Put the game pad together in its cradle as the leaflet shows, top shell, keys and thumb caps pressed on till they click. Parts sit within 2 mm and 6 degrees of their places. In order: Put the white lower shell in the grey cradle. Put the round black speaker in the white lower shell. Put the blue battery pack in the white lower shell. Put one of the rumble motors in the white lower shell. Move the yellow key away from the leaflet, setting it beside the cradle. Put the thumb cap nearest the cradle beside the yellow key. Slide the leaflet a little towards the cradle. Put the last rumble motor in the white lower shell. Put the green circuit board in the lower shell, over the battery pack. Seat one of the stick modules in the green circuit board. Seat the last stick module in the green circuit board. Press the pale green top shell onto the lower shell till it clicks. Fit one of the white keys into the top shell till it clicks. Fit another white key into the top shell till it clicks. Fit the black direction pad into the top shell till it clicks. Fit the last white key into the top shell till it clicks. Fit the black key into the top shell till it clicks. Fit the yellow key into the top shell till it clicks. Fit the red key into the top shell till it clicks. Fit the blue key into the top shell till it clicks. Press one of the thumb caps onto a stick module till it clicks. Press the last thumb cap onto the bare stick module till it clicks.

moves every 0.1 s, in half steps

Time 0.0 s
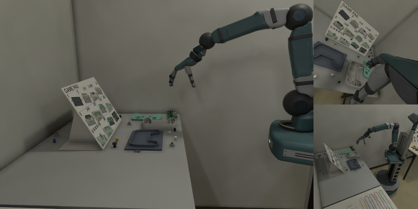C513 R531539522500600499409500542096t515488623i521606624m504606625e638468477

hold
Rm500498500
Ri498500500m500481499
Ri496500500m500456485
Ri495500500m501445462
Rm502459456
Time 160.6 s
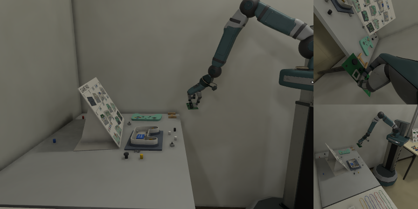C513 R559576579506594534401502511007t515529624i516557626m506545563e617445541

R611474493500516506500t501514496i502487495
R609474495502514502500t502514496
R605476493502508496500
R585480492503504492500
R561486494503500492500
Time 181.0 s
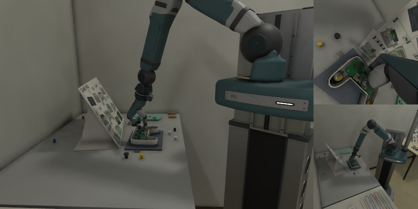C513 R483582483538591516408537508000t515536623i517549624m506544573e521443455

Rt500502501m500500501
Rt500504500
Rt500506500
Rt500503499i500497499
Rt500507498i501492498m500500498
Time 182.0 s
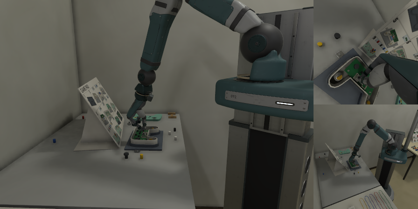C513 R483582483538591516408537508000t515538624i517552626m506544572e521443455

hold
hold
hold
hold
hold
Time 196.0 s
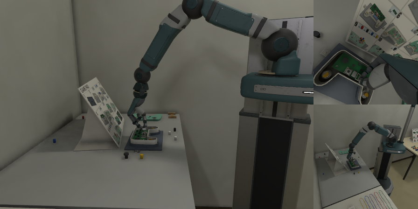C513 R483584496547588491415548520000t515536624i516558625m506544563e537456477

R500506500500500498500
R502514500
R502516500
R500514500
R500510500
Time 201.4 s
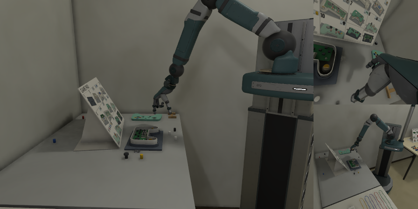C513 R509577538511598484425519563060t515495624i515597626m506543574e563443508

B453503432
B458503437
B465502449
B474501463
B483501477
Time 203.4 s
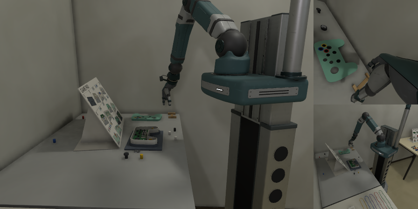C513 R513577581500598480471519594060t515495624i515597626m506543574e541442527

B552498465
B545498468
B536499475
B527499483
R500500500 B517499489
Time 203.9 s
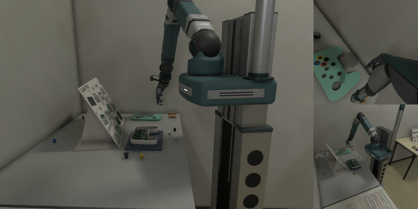C513 R503577585498598481482519596060t515495624i515597626m506543574e525442527

hold
hold
hold
hold
hold
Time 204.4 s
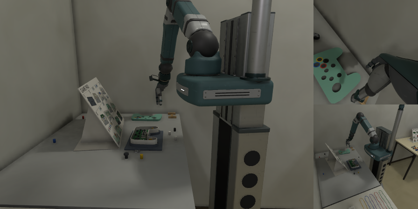C513 R502577585498598481482519597060t515495624i515597626m506543574e524443528

R490502493504506506500 B500500500
R479504485507512513500
R467506478511518519500
R462508473513520523500
R460510471514520525500
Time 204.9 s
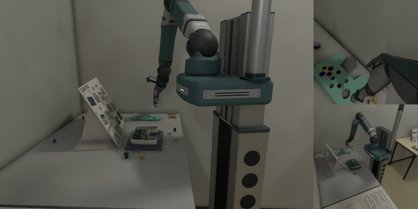C513 R496578581484598489492510599060t515495624i515598626m506543574e521443527

R458512471512520527500
R456516471512520529500
R460522473510518529500
R469528478507514522500
R479530485505508514500
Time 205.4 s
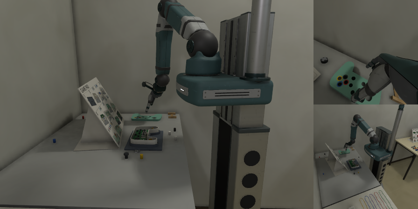C513 R485583575460592503508501600060t515495624i515598626m506543574e514449529

R488520493503504508500
R496508498
R500500500500500500500
hold
R500502500
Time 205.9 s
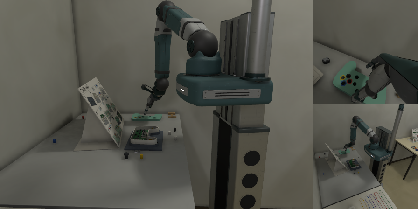C513 R483585574457590505510500600060t515495624i515598626m506543574e512453530

R500518500
R500532500
R500536500
R500534500
R502530498
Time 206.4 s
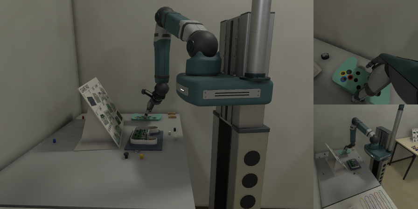C513 R483593574457590504509500600060t515495624i515598626m506543574e511459533

R502524498
R500514500
hold
Rt500501500
Rt500505500i499496500
Ri500496500
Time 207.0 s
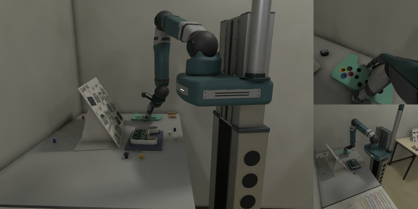C513 R483596574457590504509500600057t515497624i515595626m506543574e510463535

Rt500505500i500496500
Rt500506500i500496500
Rt500506500i500496500
Rt500506500i500496500
Rt499503500i500498500
Rt499506501i500496501m501500498
Rm501500497
Rt499508500i500494500m500500497
Rm500500497
Rm500500497
Rm500500497
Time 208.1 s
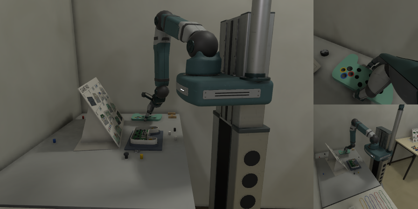C513 R483596574457590504509500600050t516502624i515591625m506543569e510462535

R502500500500498498500m500500497
R500500502499492492500
R498500502499484484500
R496500502502474476500
R494500502502468472500
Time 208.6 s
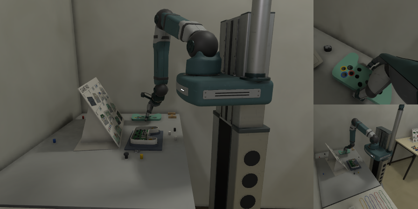C513 R483596574467594500498500600050t516502624i515591625m506543566e510461534

R494500502502464470500
R494500500504464472500
R494500500508462472500
R494500500510462475500
R494500498510462475500
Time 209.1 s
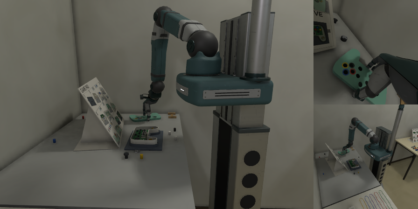C513 R483596574491600497467500595050t516503624i515591625m506543566e509458532

R494500498512462475500
R494500498514462477500
R494500496515462479500
R494500496517462479500
R496502496517466481500
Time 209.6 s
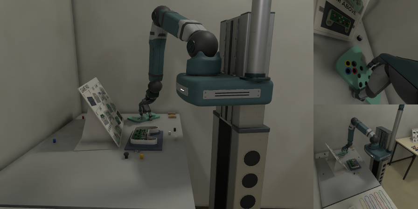C513 R482596574514598513433500575050t515503624i515592625m506543566e507458531

R498502496515472485500
R498502496511480489500t500504501i501495501m500501500
Rt500501500i500498500m500501500
Rt500499500i500501500m500499500
R500500500500500500500t500497500i500503500m500499500
Rt500496500i500505500
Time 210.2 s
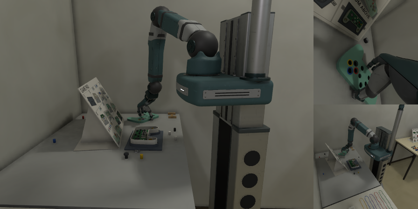C513 R482596574519595523423500564053t515500624i515594625m506543566e506458530

hold
Ri500501500m500500503
Ri500499500m500500505
Rt500501500m500500506
Ri500499500
Rm500501503
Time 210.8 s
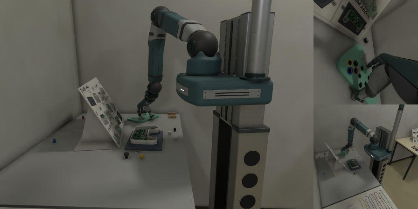C513 R482596574519595523423500564055t515499624i515595625m506543573e506458530

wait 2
Rt500507500i500494500
hold
Rt500507500i500494500
Rt500506501i500494501
Rt501515501i501485501m500500498
Rt501524499i502476499m500500497
R500488498t501527498i502474499m500500497
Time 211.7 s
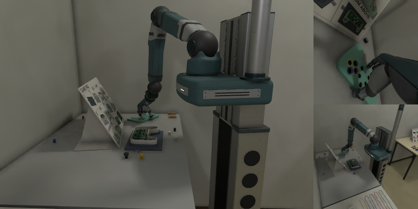C513 R482596574519595523423500564049t515503624i515590625m506544572e506458530

R500464494498502502500m500500497
R499444482488512505500m500500497
R500436464473526510500m500500497
R501440450465536512500m500500497
R502452444463542512500
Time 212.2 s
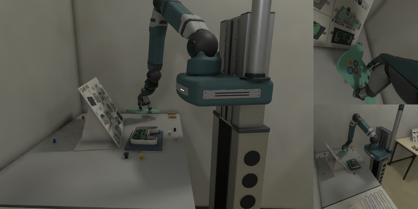C513 R482582564514599500437509577048t515504624i515591625m506544567e509444522

R502462444463546512500t502525498m500500497
R502468444463546510500
R502474446465546508500m500500497
R502478446468548506500
R500480446468550504500
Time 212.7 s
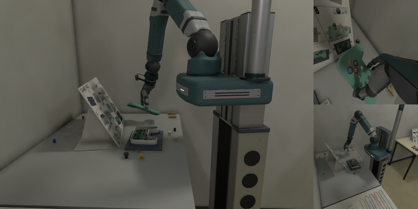C513 R482574548498594466474532591048t515504624i515591625m506544564e511434514

R500484444470550502500
R500486444472550500500
R502490444472550496500
R502492446474550494500
R500494444475552490500
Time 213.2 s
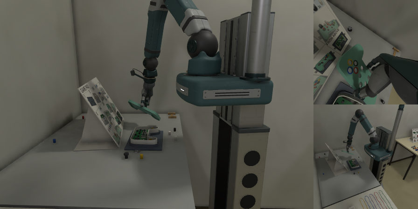C513 R482571532479583449518554582048t515504624i515591625m506544563e511430508

R500494442477552488500
R500496442479552485500
R500500442481550483500
R498502442483550479500
R498504442484550475500
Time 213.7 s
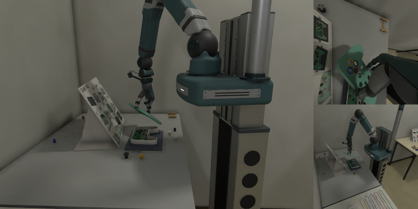C513 R481570516466579448561560552048t515504624i515591625m506544563e507428502

R498504442488548471500
R498508444490546467500
R498510444494544464500
R498512446499542462500
R497516448503538458500
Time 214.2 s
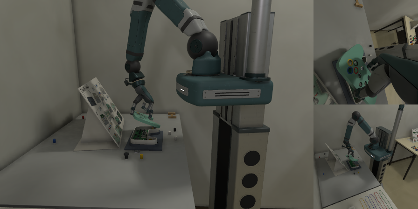C513 R480573500473587458592536517048t515504624i515591625m506544563e496432497

R495522450507536456500
R495526454511532455500
R497530462511526459500
R500534476510516471500
R501526488505508482500
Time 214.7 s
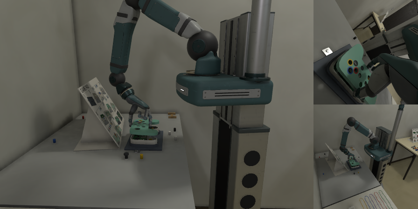C513 R480581490497595470600502496048t515504624i515591625m506544563e480445492

R500512496
hold
R500500502500500502500
hold
hold
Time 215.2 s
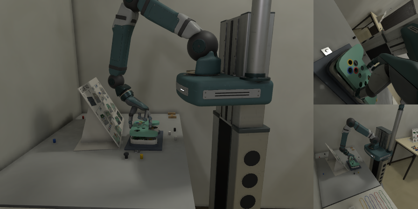C513 R480582490498596471600500495048t515504624i515591625m506544563e478447492

R500516502
R500530504498500500500
R500532502
R500526500
R500516500500500500500
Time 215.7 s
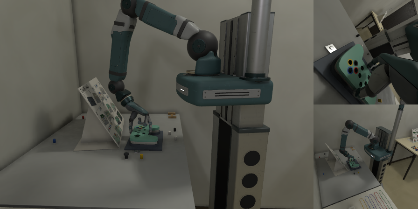C513 R480589491499595470600500495048t515504624i515591625m506544563e475452493

hold
R500502500
hold
Rt502530497i502469497m500501500
R500510500t503541493i503459493
R500518500t504542492i504457492
R500522498t505543492i505457492m500500499
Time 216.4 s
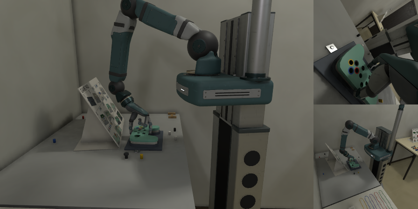C513 R480589491499595470600500495048t514505624i513590625m506545563e475453494

R498526498t504544492
R498526498
hold
hold
hold
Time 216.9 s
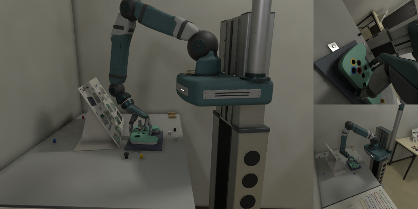C513 R480592491499595470600500495047t512504624i515589625m506545562e474455494

R498504498t505542493i503460494
R498498498t504531497i502471498
Rt501510500i501490500
Rt500499500i501500500
Rt499497500i500502500
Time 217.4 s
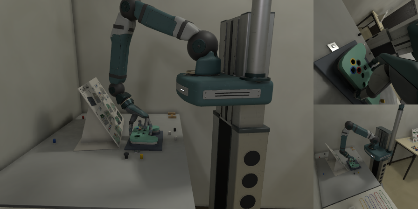C513 R480591491499595470600500495051t513502624i515592625m506545562e474455494

Rt499495500i500504500
Rt501492500i500508500m500499505
Rt502494500i500507500m500499506
Rt502498500i500502500m500500506
Rt502501500m500500506
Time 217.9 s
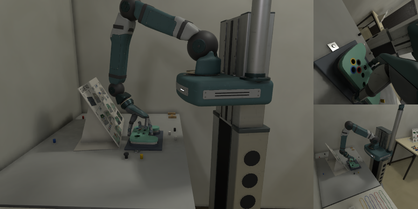C513 R480591491499595470600500495061t514495624i515599625m506544569e474455494

Ri500498500m500500506
hold
hold
hold
R500474500
R502450500498498500500t500507500i500493500
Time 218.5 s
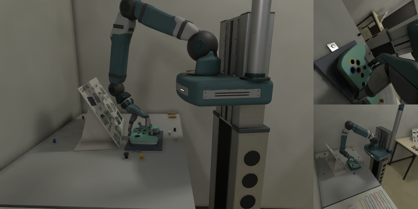C513 R480589491499595470600500495059t515496624i515598625m506544574e475453494

R506444500487486507500t500513500i500487500
R508454503475472514500t500513500i500487500
R510464505467464520500t500512500i500487500
R510472507464460522500t500512500i500487500
R510480507464458524500t500511500i500488500
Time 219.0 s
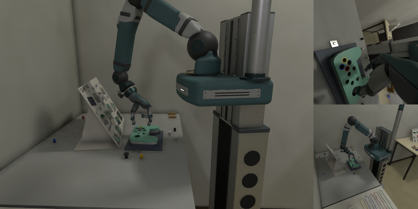C513 R482577491496586448597515519032t515514624i515578625m506544574e483443495

R509482509466458524500t500510500i500488500
R509486509466460524500t500508500i500495500
R509488509468458524500t500508500i500495500
R507490511468458526500t500501500i500497500
R507490511468456526500t501508498i502488497m500500498
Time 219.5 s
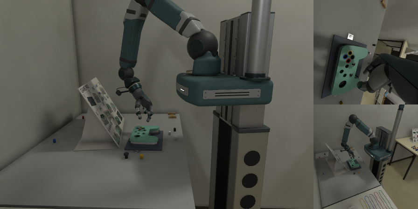C513 R485573492504565424577546544015t515526624i515567625m506544574e489440500

R507492511470456526500t500503499i500496499m499500500
R507494513470456524500t501512497i501490497m500500498
R505494512472456524500t500501500i500501501m500500501
R505494510472454524500t501509498i501492498m500500499
R507496511472454524500t500499501i500502501m500500501
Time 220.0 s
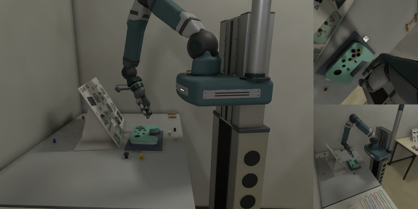C513 R487570495526546415542574553002t516534622i516558624m506544573e491440504

R507498511472454524500t499495502i498507502m500500502
R505498512474454524500i498509502m500500502
R505498510474452524500
R505500508474452524500
R507500509474452522500t500499500
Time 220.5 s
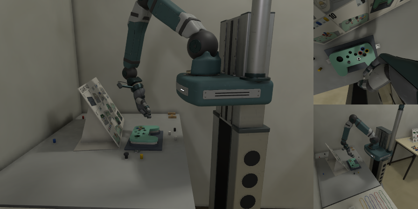C513 R490569498554534423501591541010t515529624i515565625m506544575e491442506

R507500509474452522500
R507500509474452522500
R507500509476452522500
R507502509476452522500
R508502507475452520500
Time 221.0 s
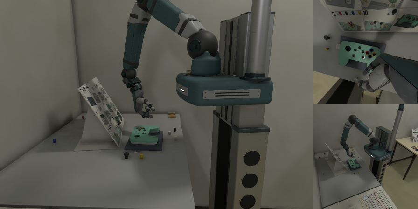C513 R493569501577533445469594512011t515529624i515565625m506544575e491444507

R510502507475450520500
R510502505475452520500
R512502505475452520500
R512504505475450520500
R512504505475452520500
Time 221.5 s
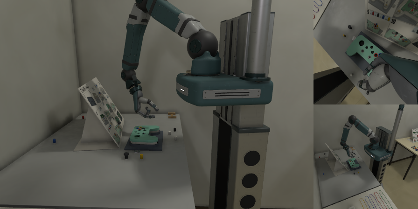C513 R496570504589540476455585472011t515529624i515565625m506544575e490444507

R512504503475452520500
R514504503475452520500
R514504503473452520500
R516504503473452520500
R516506503473452520500
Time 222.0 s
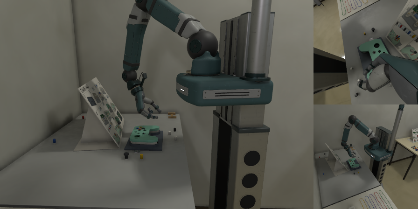C513 R500572506584554505462564434011t515529624i515565625m506544575e490444506

R516506501473452520500
R518506501473452520500
R518506501473454520500
R520508501473454520500
R520510501470454522500
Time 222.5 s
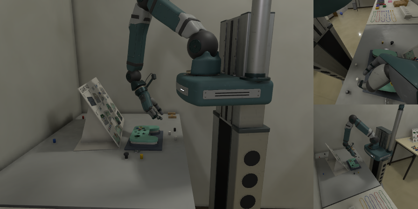C513 R504575507565573522488538408011t515529624i515565625m506544575e491443507

R520510499470454522500
R520510499470454522500
R522512497470456524500
R522514495470456524500
R524516496470456526500
